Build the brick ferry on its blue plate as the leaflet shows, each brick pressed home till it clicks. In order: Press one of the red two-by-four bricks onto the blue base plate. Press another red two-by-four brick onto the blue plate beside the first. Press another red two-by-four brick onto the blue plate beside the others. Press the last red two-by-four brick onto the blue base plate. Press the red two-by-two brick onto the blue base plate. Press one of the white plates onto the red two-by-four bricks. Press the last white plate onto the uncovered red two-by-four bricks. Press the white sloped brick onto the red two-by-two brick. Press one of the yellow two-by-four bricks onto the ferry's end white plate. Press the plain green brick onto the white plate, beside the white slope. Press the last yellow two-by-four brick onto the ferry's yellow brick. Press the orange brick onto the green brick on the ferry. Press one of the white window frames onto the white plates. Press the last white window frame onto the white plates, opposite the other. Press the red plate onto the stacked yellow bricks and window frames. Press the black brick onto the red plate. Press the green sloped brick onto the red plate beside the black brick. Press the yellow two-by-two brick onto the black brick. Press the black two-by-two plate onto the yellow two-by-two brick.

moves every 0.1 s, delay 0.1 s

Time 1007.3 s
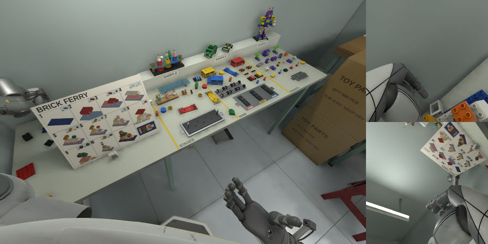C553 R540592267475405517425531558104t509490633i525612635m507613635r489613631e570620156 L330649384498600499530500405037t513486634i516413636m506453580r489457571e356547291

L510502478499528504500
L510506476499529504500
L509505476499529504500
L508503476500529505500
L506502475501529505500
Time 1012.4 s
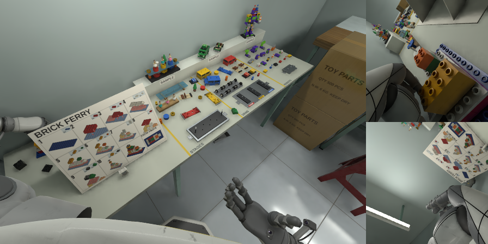C553 R540592267474405518425531558104t509490633i525612635m507613635r489613631e570620156 L330670359486595529410500456029t513482634i516422636m506453580r489457571e358563291

Lt501496500i500506500
L501498499t501495500i500506500
Lt501495500i500507500
Lt501495500i500507500
Lt501495500i501507500
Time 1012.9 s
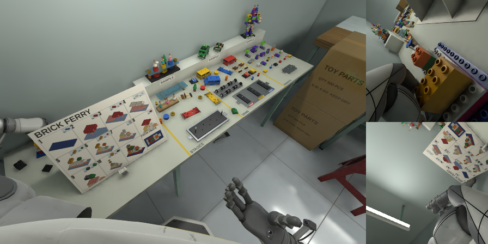C553 R540592267474405518425531558104t509490633i525612635m507613635r489613631e570620156 L330670359486595529410500456019t514476634i516430636m507453580r489457571e358564292

Lt500498500i500503499
Lt501485496i502516494m500500498r500500499
Lt503471491i505529487m500500496r500500497
Lt504461485i507536482
Lt504462486m500500497r500500497
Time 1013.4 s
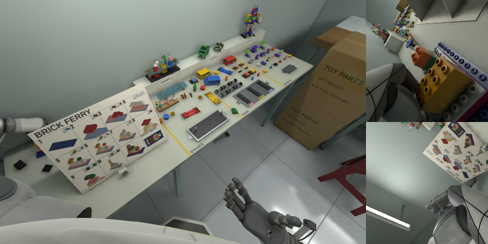C553 R540592267474405518425531558104t509490633i525612635m507613635r489613631e570620156 L330670359486595529410500456015t514475634i517433635m507453577r489457569e358564291

Lt504462486m500500497r500500497
L501497499t504462486m500500497r500500497
L501489499t504462485i507536482m500500497r500500497
L501478499t504462485m500500497r500499497
L501465499t504462485m500500497r500499497
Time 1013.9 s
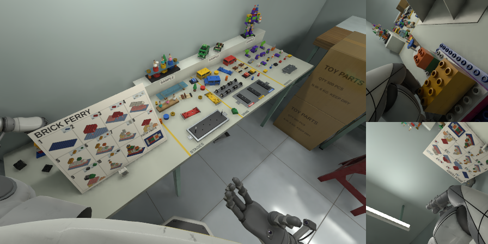C553 R540592267474405518425531558104t509490633i525612635m507613635r489613631e570620156 L330666359486595529410500456015t515474634i517433635m507453573r489456564e357559290

L502458498500502500500t504463486m500500497r500499497e494465493
L504461492500512501500t504463486m500500497r500499498e497472494
L506467486500522502500t504463486m500499497r500499498e498482496
L508473480500527502500t504462485r500499499e499485496
L509477477500528502500t504462485r500499499
